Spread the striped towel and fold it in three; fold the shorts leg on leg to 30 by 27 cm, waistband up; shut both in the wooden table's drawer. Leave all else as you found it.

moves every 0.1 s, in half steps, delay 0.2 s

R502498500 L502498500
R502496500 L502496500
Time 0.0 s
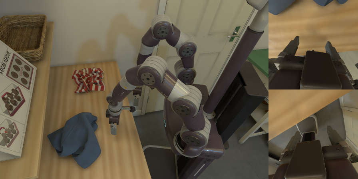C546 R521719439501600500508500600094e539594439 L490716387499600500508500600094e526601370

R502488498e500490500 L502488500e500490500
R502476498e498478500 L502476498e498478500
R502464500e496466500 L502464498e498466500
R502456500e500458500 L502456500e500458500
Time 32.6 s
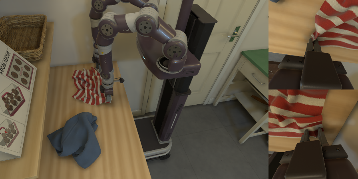C546 R451729519500600500444500583032e460602518 L476721437500600500475500597008e482594435

hold
hold
R502502500
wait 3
R502504500
hold
hold
R502502498
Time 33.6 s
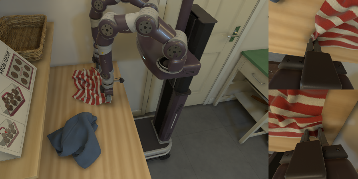C546 R451729519500600500444500583032e460602518 L476721437500600500475500597008e482594435

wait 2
R502504500
hold
R502502500
hold
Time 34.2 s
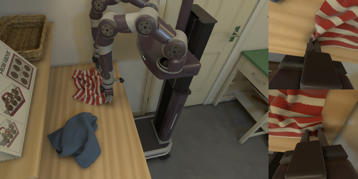C546 R451729519500600500444500583032e460602518 L476721437500600500475500597008e482594435

hold
R502504500
hold
hold
R502502500
hold
hold
R502504500
hold
hold
R502502500
hold
hold
R502504500
hold
hold
R502502500
hold
R502504500
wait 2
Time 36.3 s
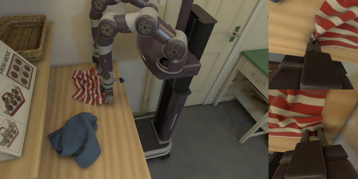C546 R451729519500600500444500583032e460602518 L476721437500600500475500597008e482594435

R502502500
hold
hold
R502504500
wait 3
R502502500500500500490
hold
R500504500500500500497
hold
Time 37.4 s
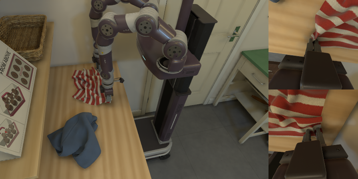C546 R451729519500600500444500583023e460602518 L476721437500600500475500597008e482594435

R502504500500500502490
hold
R502502498
hold
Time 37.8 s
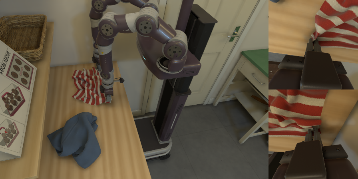C546 R451729519500600500444500583010e460602518 L476721437500600500475500597008e482594435

R502504498500498500495
R504504500500500500495
R504504500500500500500
R504502498
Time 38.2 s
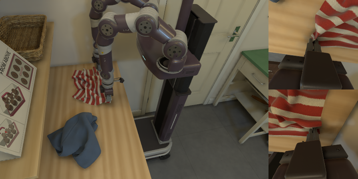C546 R451729519500600500443500582003e460602518 L476721437500600500475500597008e482594435

hold
R504504500
hold
hold
hold
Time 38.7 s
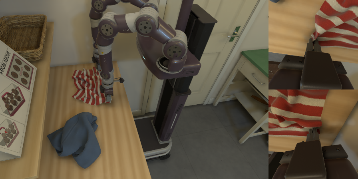C546 R451729519500600500443500582003e460602518 L476721437500600500475500597008e482594435

hold
R504502500
hold
hold
R504504500
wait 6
R504502500
hold
hold
R504504500
hold
hold
hold
hold
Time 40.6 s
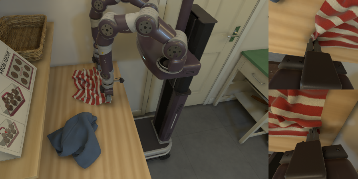C546 R451729519500600500443500582003e460602518 L476721437500600500475500597008e482594435

hold
R504502500
hold
hold
R504504500
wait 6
R504502500
hold
hold
R504504498
hold
hold
hold
hold
R504502500
hold
R504504500
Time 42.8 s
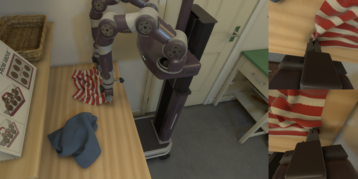C546 R451729519500600500443500582003e460602518 L476721437500600500475500597008e482594435

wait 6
R504494498500502500500 L500492500
R502482498500504500500 L496486500
R500466496500506500500 L494476498
R500452494500508500500 L494468496
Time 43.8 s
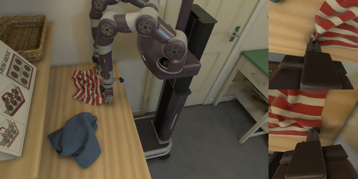C546 R451729519500600500444500583003e460602518 L475720437500600500475500597008e482594435

R496442494500512500500 L488460496
R496436494500514500500 L486456496
R494434494498512500500 L482452494
R490436494498512502500 L482450494500500502500
